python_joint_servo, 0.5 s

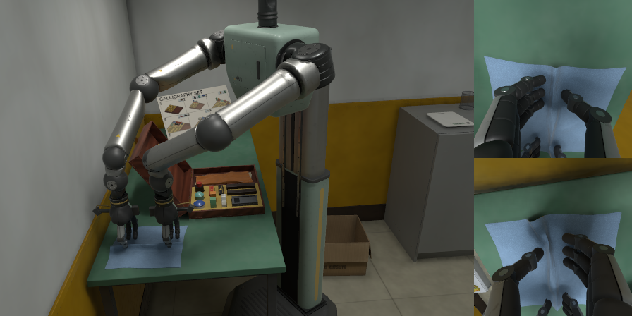R joints 76 6 -122 52 -53 8 -94, 600 -101 31, 1 1 -100, -54 -84 -2, 30, tips 0 -24 145, 23 23 146, 0 23 146, -23 23 146. L joints 71 2 -113 70 -62 -10 37, 475 -18 29, -1 0 -100, 54 84 -1, 25, tips 0 22 145, 23 -20 147, 0 -20 147, -23 -21 147. Torso joints 889. Base. Camera 881 1069 858, -49 -76 -42, -83 55 -4
right.servo_j([1.322, 0.109, -2.135, 0.913, -0.930, 0.135, -1.649])
right.gripper.move(0.030)
right.move_thumb(0.000, -0.024, 0.145)
right.move_index(0.023, 0.023, 0.146)
right.move_middle(0.000, 0.023, 0.146)
right.move_ring(-0.023, 0.023, 0.146)
left.servo_j([1.236, 0.029, -1.973, 1.223, -1.074, -0.173, 0.648])
left.gripper.move(0.025)
left.move_thumb(0.000, 0.022, 0.145)
left.move_index(0.023, -0.020, 0.147)
left.move_middle(0.000, -0.020, 0.147)
left.move_ring(-0.023, -0.021, 0.147)
torso.move(0.889)
base.move(0.000, 0.000, 0.000)

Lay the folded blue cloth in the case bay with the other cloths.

right.servo_j([1.317, 0.129, -2.132, 0.933, -0.914, 0.124, -1.651])
right.gripper.move(0.038)
right.move_thumb(0.000, -0.029, 0.144)
right.move_index(0.023, 0.027, 0.146)
right.move_middle(0.000, 0.027, 0.146)
right.move_ring(-0.023, 0.027, 0.146)
left.servo_j([1.230, 0.022, -1.976, 1.213, -1.076, -0.177, 0.654])
left.gripper.move(0.028)
left.move_thumb(0.000, 0.023, 0.145)
left.move_index(0.023, -0.022, 0.147)
left.move_middle(0.000, -0.022, 0.147)
left.move_ring(-0.023, -0.022, 0.147)
